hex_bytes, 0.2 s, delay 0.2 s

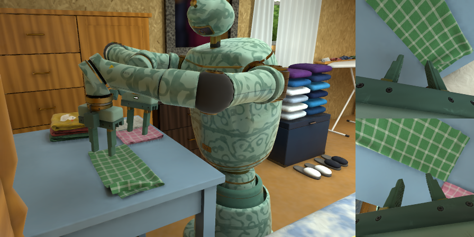R -135 289 813, -11 99 -11, -91 -6 41, 46. L -205 290 660, -3 100 4, 91 4 -41, 46. Base. Camera 1204, 0 30 95, 100 1 0

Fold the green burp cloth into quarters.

8787938188087D39CC9548357708057AA83D9C5953800800800
